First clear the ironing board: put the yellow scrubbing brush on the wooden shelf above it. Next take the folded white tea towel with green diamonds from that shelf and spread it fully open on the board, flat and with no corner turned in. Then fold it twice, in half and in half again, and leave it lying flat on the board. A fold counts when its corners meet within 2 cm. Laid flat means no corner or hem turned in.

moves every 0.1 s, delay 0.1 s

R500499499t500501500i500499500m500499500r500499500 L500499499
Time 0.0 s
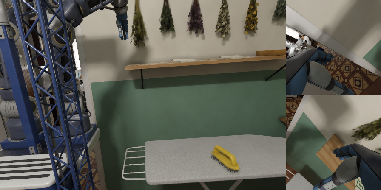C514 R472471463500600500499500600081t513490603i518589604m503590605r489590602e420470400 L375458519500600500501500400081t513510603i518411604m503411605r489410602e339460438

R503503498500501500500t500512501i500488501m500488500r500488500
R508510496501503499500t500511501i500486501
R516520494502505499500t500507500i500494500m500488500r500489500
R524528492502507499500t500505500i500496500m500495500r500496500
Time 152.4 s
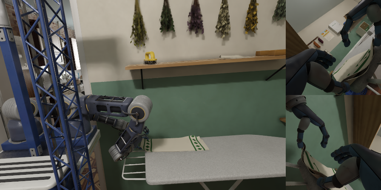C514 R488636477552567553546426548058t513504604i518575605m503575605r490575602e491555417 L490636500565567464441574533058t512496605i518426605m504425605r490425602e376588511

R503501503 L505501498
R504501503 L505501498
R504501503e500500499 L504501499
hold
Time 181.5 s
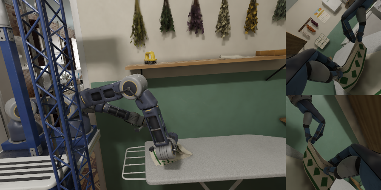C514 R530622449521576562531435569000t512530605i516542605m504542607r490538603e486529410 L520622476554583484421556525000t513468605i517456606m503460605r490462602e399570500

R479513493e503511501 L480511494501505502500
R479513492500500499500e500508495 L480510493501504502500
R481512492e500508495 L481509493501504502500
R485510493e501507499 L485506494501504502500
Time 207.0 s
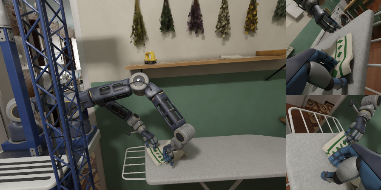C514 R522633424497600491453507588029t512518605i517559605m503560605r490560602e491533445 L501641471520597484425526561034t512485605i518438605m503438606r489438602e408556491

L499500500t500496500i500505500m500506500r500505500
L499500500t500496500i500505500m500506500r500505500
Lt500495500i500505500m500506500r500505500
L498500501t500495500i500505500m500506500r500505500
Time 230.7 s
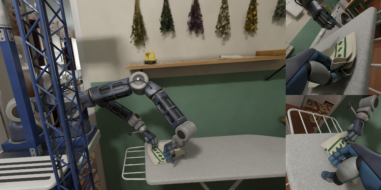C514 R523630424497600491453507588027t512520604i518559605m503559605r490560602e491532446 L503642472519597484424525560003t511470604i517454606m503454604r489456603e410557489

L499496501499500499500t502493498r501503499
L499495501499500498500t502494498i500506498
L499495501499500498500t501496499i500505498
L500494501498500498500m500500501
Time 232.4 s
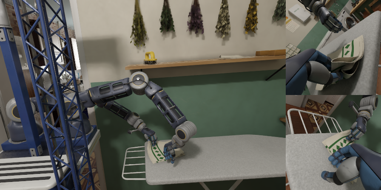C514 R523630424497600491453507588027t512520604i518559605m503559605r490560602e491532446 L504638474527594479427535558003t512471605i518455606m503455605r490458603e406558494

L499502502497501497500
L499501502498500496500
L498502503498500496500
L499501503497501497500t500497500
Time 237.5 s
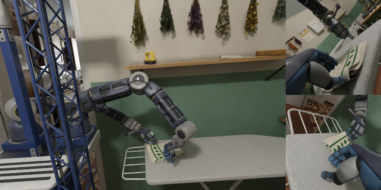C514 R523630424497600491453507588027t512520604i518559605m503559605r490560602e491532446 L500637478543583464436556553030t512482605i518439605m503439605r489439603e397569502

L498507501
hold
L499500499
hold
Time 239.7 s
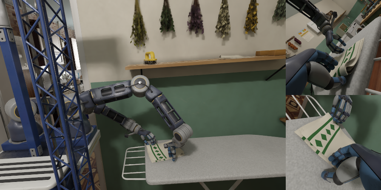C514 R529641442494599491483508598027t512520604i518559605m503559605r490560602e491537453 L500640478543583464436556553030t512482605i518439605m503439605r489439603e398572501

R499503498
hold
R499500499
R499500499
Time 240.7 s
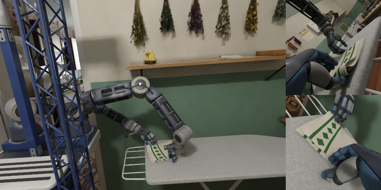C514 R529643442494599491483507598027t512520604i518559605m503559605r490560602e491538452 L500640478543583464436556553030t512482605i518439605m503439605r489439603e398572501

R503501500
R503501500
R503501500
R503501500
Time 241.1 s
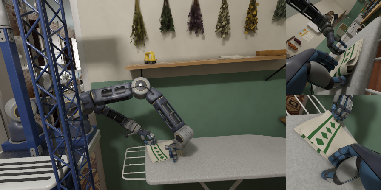C514 R531643442494599492483507598027t512520604i518559605m504558605r490560602e491540452 L500640478543583464436556553030t512482605i518439605m503439605r489439603e398572501

R503501500
R503501499i500501501m499502501
hold
hold
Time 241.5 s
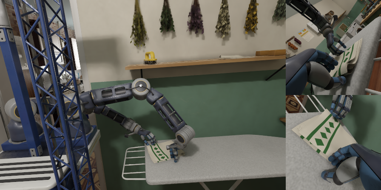C514 R533643443494599492482507598026t512519604i518558605m504558605r490560602e492541452 L500640478543583464436556553030t512482605i518439605m503439605r489439603e398572501

Rm499502501
R500501500i499502500
Rm500503500
Rm500503500 L499499502500499500500
Rm500503501 L498498506
L497498508
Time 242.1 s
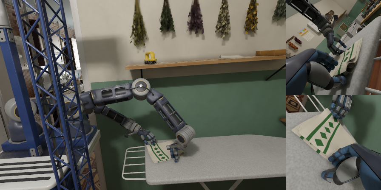C514 R533643443494599492483507598027t512519604i517558605m503559604r490560602e492541452 L500640479544583464436556552030t512482605i518439605m503439605r489439603e398572501

Ri500503501 L497499508501500500500
L498499505
hold
L499499499
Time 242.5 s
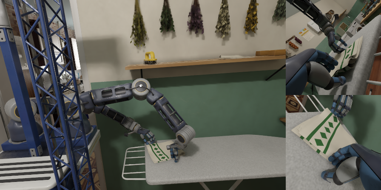C514 R533643443494599492483507598027t512519604i518559605m503559605r490560602e492541452 L499639482544583465436556552030t512482605i518439605m503439605r489439603e397572501

hold
Ri500503500 L499499498
Rm500503501 L501500494
L504500489500500501500
Rm500503502 L505499487
L504497488
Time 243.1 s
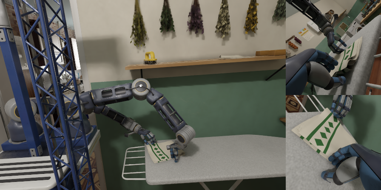C514 R533643443494599492483507598027t512519604i518559605m503559605r490560602e492541452 L500640479543583465435555552030t512482605i518439605m503439605r489439603e398572500

L502494491
L501491494
L501490496
L502491494
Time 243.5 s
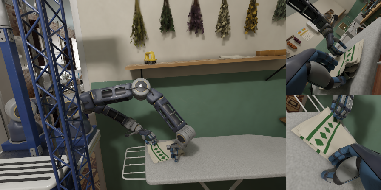C514 R533643443494599492483507598027t512519604i518559605m504559605r490560602e492541452 L502637476543583465435555552030t512482605i518439605m503439605r489439603e399569500

L503493492
L503495491
L503497491
Rm500504501 L503498491
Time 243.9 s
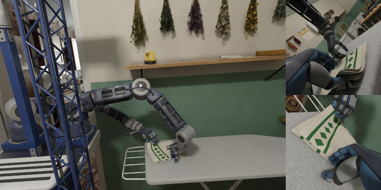C514 R533643443494599492483507598027t512519604i518559605m504559605r490560602e492541452 L503635473543583465435555552030t512482605i518439605m503439605r489439603e400568500

L501499494
hold
L499499499
hold
Ri500502501m499504502
L499502500
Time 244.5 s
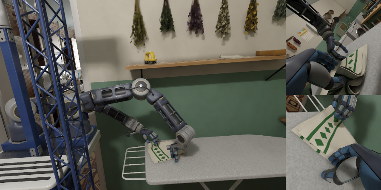C514 R533643443494599492483507598027t512519604i518559605m504559605r490560602e492541452 L504635471543583465435555552030t512482605i518439605m503439605r489439603e400568499

L499505500500501499500
Rm499504501 L499507500
L499507500
Ri500502500 L499507501
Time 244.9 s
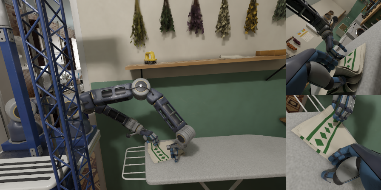C514 R533643443494599492483507598027t512519604i518559606m503559606r490560602e492541452 L504637472543583464436556553030t512482605i518439605m503439605r489439603e401570498

L499507501
Rm500504501
Lt500501500
L499499499
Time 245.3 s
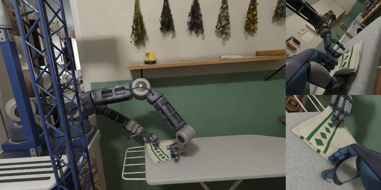C514 R533643443494599492483507598027t512519604i518559605m503559605r490560602e492541452 L504640472543583464436556553029t513481605i518439605m503439605r489439603e401573497

hold
Lt500502500
hold
Ri500501500
L499500499
Rm500503501 Lt499502500
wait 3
L499493500
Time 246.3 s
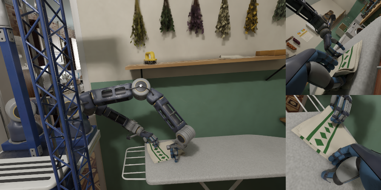C514 R533643443494599492483507598027t512519604i518559605m503559605r490560602e492541452 L504640472543583464436556553029t512481604i518439605m503439605r489439603e401573497

L498488500t500503501
L499488498500500501500
L500491496501500502500t500500501
L501494493503500503500t500498500
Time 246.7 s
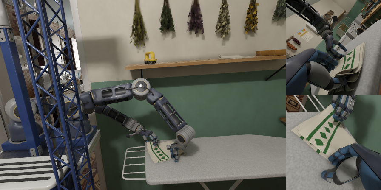C514 R533643443494599492483507598027t512519604i518559605m503559605r490560602e492541452 L503637472543583464436556553032t512484605i518439605m503439605r489439603e400570499

L501497492504500504500
L502498491504500504500
L502499492504500504500
Rm500504502 L501500492504500504500
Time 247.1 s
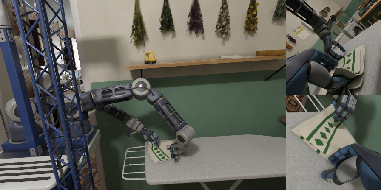C514 R533643443494599492483507598027t512519604i518559605m503559605r490560602e492541452 L504636470538587468433549555030t512482605i518439605m503439605r489439603e402565497

L501500493503500504500
L499504497502500503500
L498506500
hold
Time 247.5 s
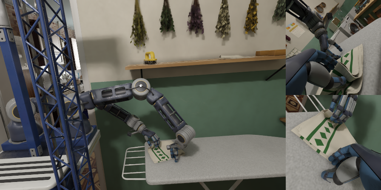C514 R533643443494599492483507598027t512519604i518559605m504559605r490560602e492541452 L505637467533590472430543557030t512482605i518439605m503439605r489439603e405562495

L499500500
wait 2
L499499499
L499500499
Rm499504501 L499502500
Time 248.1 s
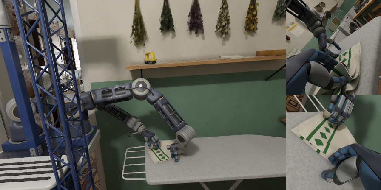C514 R533643443494599492483507598027t512519604i518559605m504559605r490560602e492541452 L504638468533590472430543557030t512482605i518439605m503439605r489439603e405563495

L498504500
L498506500501500500500
L499505500
L499503499
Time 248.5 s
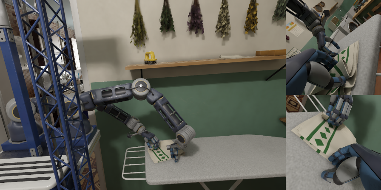C514 R533643443494599492483507598027t512519604i518559605m503559605r490560602e492541452 L504640468533591473430542558030t512482605i518439605m503439605r489439603e405564494

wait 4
Lt500502499
Rm500504502 L499501499
Lt500503500
L499500500
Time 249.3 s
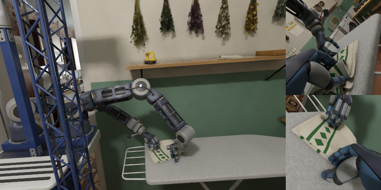C514 R533643443494599492483507598027t512519604i518559605m503559605r490560602e492541452 L504641468532591473430542558029t513481603i518439605m503439605r489439603e405565494

L498499501
L498500502
L498500502t500503501
L498500503
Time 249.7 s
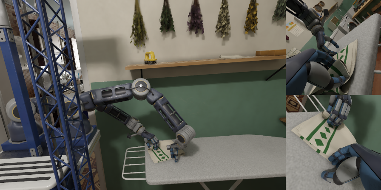C514 R533643443494599492483507598027t512519604i518559605m503559605r490560602e492541452 L504641469532591473430542558029t513481604i518439605m503439605r489439603e405565494

L498500503t500505501
L498500503t499505501
Rm500504501 L498500503t499506501
L498501502t498507501
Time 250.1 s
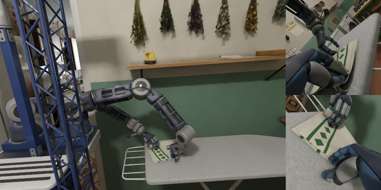C514 R533643443494599492483507598027t512519604i518559605m503559605r490560602e492541452 L503641470533591473430542558028t514479604i518439605m503439605r489439603e404565495

hold
Lt498508501
Lt497509501
Ri500500501 Lt497510501
L498500501
L498501502t497511500
L498501503
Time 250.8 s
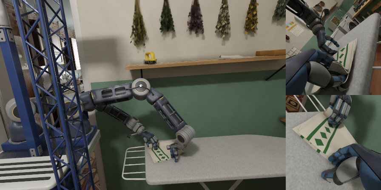C514 R533643443494599492483507598027t512519604i518559606m503559605r490560602e492541452 L503641471532591473430542558027t513479604i518439605m503439605r489439603e404565495

L497501503t497511500
Ri499501499 L497501504t497512501
L497501503
Rm499503501 L498500503
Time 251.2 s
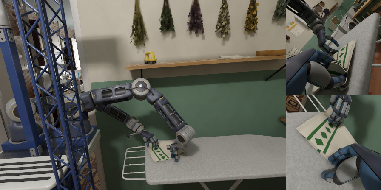C514 R533643443494599492483507598027t512519604i518559606m503560605r490560602e492541452 L502641472533591473430542558028t513480604i518439605m503439605r489439603e404565496

Lt497512501
Lt497512501
R499501499i501500500
Lt498512501
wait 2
R499500499m500503502
R499498499i500500501 Lt498512501
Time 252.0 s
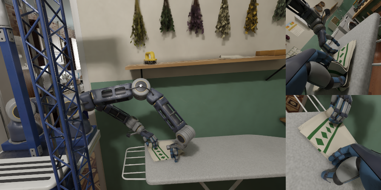C514 R533643443494599492483507598028t512519604i518559605m503560605r490560602e492541452 L502641473533591473430542558029t512481604i518439605m503439605r489439603e404565496

R499495499 Lt498513501
R499493500
R499491500i500499499m500499499
R499490499m500497498 Lt498512500
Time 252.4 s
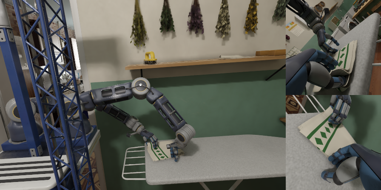C514 R533641443494599491483507598029t512519604i518559606m503562607r490560602e491539452 L502641473533591473430542558030t513482605i518439605m503439605r489439603e404565496

R499489498 L498501500
R500488497 L498499500
R500490496 L498497500
R500493496 L499496499
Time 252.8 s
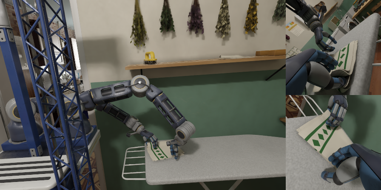C514 R533637442494599492483507598027t512519604i518559605m503559605r490560602e491536452 L502640473532591473430542558034t512486605i518439605m503439605r489439603e403564497

L499495498t499506500
L500495498t500502499
L500496499t501499499
Lt501494500
